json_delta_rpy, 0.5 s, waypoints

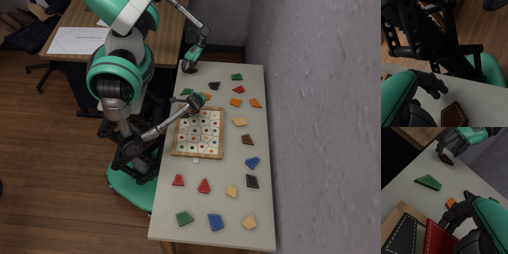R 296 19 56, 0 10 -100, 2 100 10, 47, tips 15 15 124, 24 77 125, 6 77 125, -10 42 57, -22 41 52. L 243 353 31, 0 0 -100, 65 76 0, 76, tips 15 -2 124, 24 -92 125, 6 -92 125, -10 -40 66, -21 -39 59. Base. Camera 372 -967 1196, -6 60 -79, 100 10 0

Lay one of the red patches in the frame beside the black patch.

{"right": {"position": {"x": 0.8, "y": 5.7, "z": -9.3}, "rotation": {"roll": 0.7, "pitch": -0.5, "yaw": 1.8}, "grip": 0.33, "thumb": {"thumb_x": 0.5, "thumb_y": 7.2, "thumb_z": -0.9}, "index": {"index_x": 0.3, "index_y": -3.9, "index_z": -0.9}, "middle": {"middle_x": -0.1, "middle_y": -3.6, "middle_z": -0.2}, "ring": {"ring_x": -0.1, "ring_y": 0.2, "ring_z": -0.1}, "little": {"little_x": 0.3, "little_y": 0.0, "little_z": -0.1}}, "left": {"position": {"x": -0.6, "y": -0.2, "z": -0.2}, "grip": 0.73, "thumb": {"thumb_x": 0.0, "thumb_y": -5.0, "thumb_z": 0.0}, "index": {"index_x": 0.0, "index_y": 5.0, "index_z": 0.0}, "middle": {"middle_x": 0.0, "middle_y": 5.0, "middle_z": 0.0}, "ring": {"ring_x": -0.1, "ring_y": 0.2, "ring_z": -0.5}, "little": {"little_x": 0.3, "little_y": 0.1, "little_z": 0.0}}}
